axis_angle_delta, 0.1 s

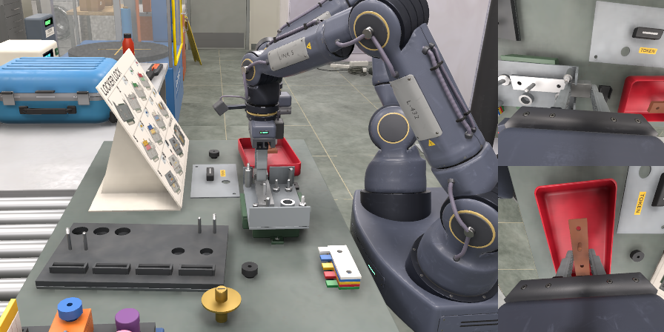R 340 -348 57, 0 0 -100, 100 7 0, 30. L 385 -114 71, 0 0 -100, -3 -100 0, 37. Base. Camera 515 888 505, -10 -92 -39, -100 10 2

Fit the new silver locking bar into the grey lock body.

right position: 0.0 0.0 0.1; rotation: -1.00 -0.08 0.02 0.2; gripper: 0.0
left position: 0.0 0.0 -0.5; rotation: 1.00 0.01 -0.04 0.3; gripper: 0.1
base: 0.0 0.0 0.0
